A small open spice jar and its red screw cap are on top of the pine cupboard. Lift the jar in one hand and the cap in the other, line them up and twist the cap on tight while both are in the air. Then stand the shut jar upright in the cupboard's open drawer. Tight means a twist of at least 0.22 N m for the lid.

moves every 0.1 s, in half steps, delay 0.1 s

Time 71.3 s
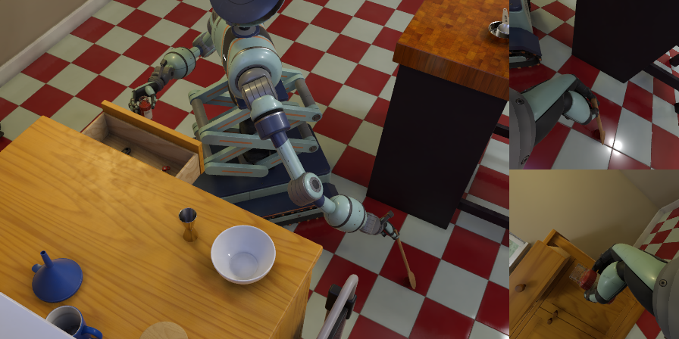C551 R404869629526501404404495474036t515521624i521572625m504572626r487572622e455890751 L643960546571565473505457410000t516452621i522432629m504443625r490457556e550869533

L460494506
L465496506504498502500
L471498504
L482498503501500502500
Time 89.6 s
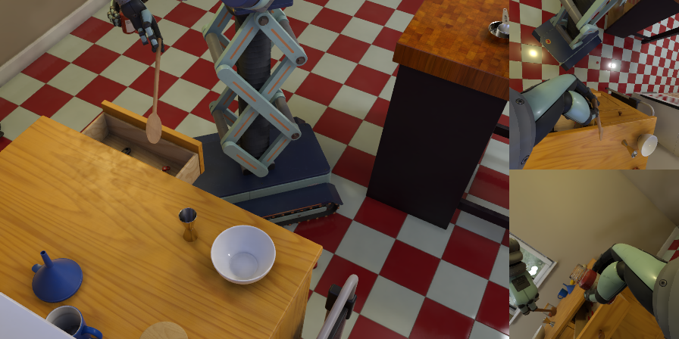C551 R404769629526500404404495474036t515521624i520572625m504572626r487572622e456791751 L436744560534531411477411460000t515452621i522432629m504443625r490457556e466677539

L492536427478522514500
L504550416477522509500
L510558414479522508500e506548464
L513560415479522508500
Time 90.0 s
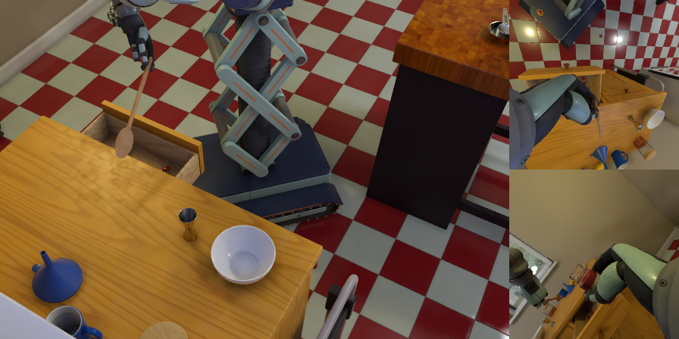C551 R404769629526501404404495474036t515521624i520572625m504572626r487572622e456791751 L432750545516519403483404479000t515452621i522432629m504442625r490457556e468680535

L514560414480520507500
L514560414479520505500t501501501m500499500e517564456
L514560414479520505500t501501502m500501499e526584450
L516556420482518506500t501501502i498509498e536590450
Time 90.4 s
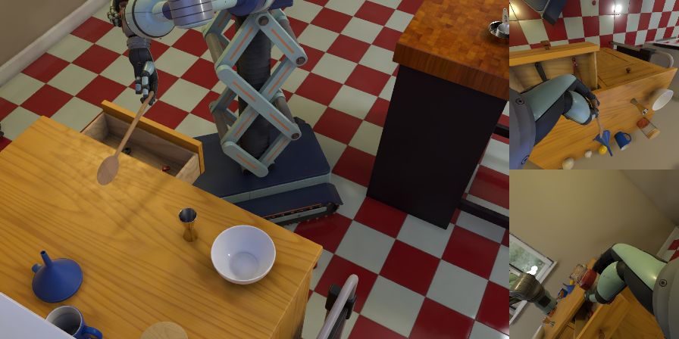C551 R404769629526500404404495474036t515521624i520572625m504572626r487572622e456791751 L433762526500504400486401496001t515453621i522432629m504442625r490457556e474690525

L514548433483516504500t502497501e534582461
L513534449488512504500t503491498e526562474
L508524467491508501500t504487495e514542485
L506510481496506501500e500522497
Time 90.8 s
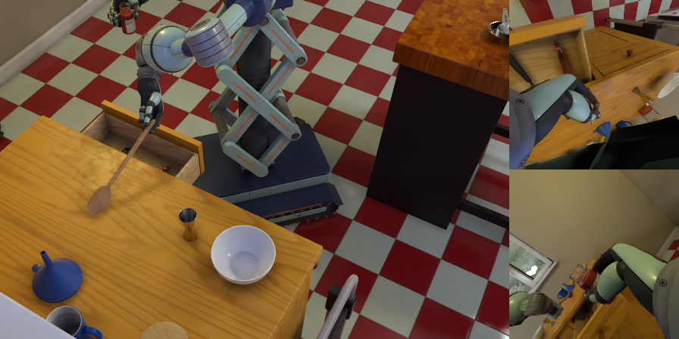C551 R404769629526501404404495474036t515521624i520572625m504572626r487572622e456791751 L435772511488492401490401510003t515457624i521434628m504444623r490457556e484707515

L505506494
Ri501490498r500497500 Lt502496496
L503498500498500501500t502495495
Lt502495494
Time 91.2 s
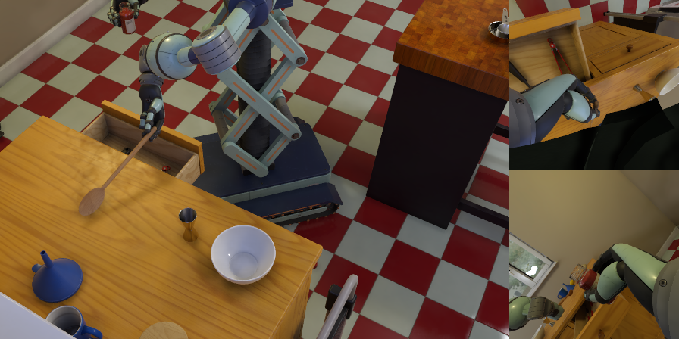C551 R404769629526501404404495474036t515521624i521572625m504572626r487572622e456791751 L435774508486490402490401512002t516455623i521432628m504444624r490457556e487710514

Lt502491493
Lt503488494m500498501
Lt503485496i499509498
L506496501
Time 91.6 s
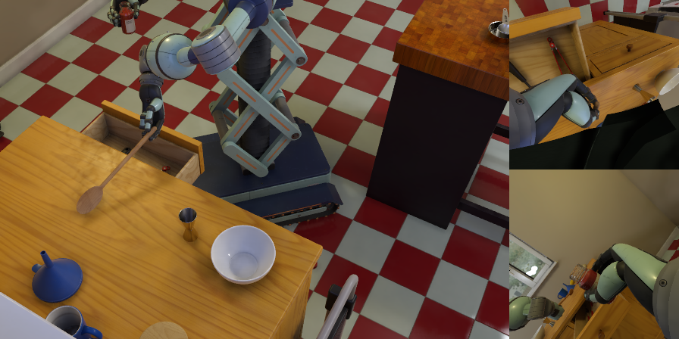C551 R404769629526501404404495474036t515521624i521572625m504572626r487572622e456791751 L435774508486489402490401512002t516455619i521432628m504444623r490457556e487710514

hold
L504496499
Lm500501500
Lm500502499
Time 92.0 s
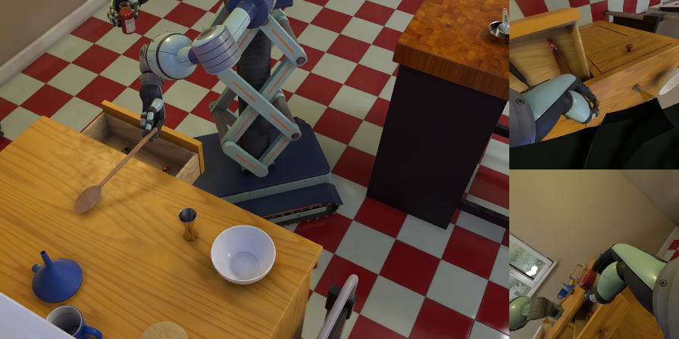C551 R404769629526501404404495474036t515521624i522572625m504572626r487572622e456791751 L435774508486489402490401512001t516451621i521429628m504443624r490457556e487710514

Lm500502498
L504502499
Rt501523494r501495499 L504506499m500501499e483516504
Re480492497 L503516500i499512498e484526502
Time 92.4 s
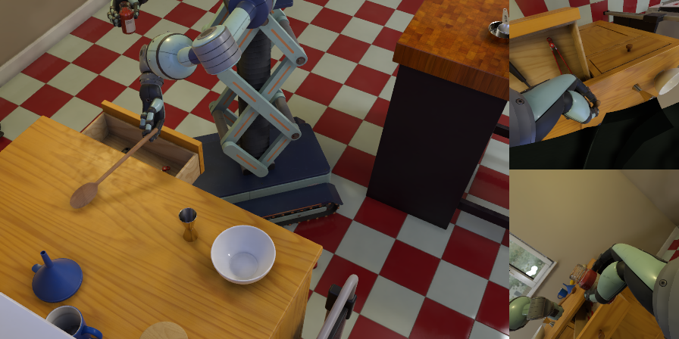C551 R404769629526501404404495474036t515521624i521572625m504572626r487572622e456791751 L435774508486489402490401512000t516451621i521429628m503444623r490457556e487710514

L503524500
L504530502
L504538502
L503538500
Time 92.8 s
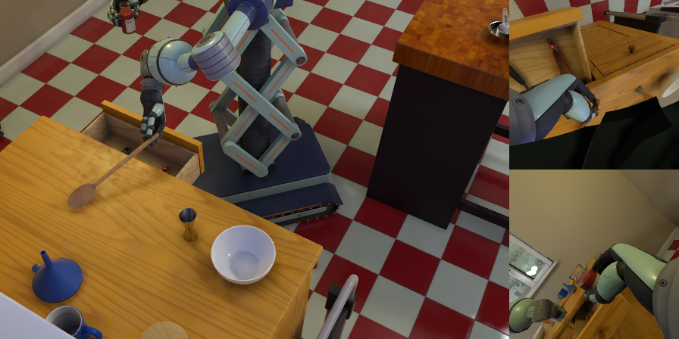C551 R404769629526501404404495474036t515521624i522572625m504572626r488572622e456790751 L435779508486489402490401512000t516450621i521428629m503444622r490457556e486714514

L503538500
L504536502
L504534502e481534504
L503528500
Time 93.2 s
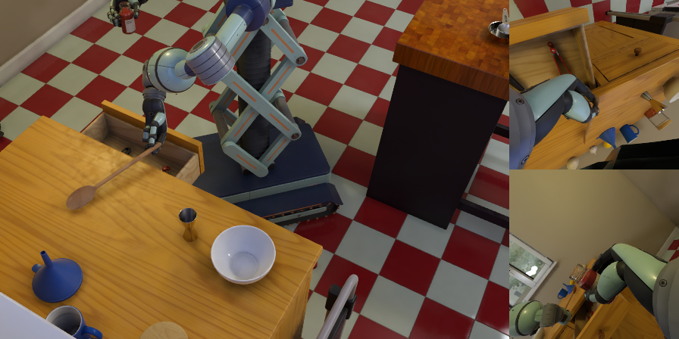C551 R404769629526501404404495474036t515521624i522572625m504572626r488572622e456791751 L435788508486489402490401513000t517449620i521428629m503445622r490457556e482719515

L504520499
L503512500
L501508502
hold
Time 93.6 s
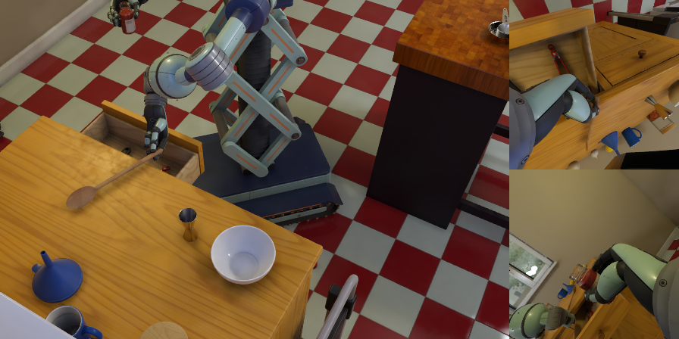C551 R404769629526501404404495474036t515521624i522572625m504572626r488572622e456791751 L435793508486489402490401513000t518449620i521428629m503445622r490457556e482723515

L503500500
hold
hold
Rt502523494i499490498 Lt498508503i500499500m501509496
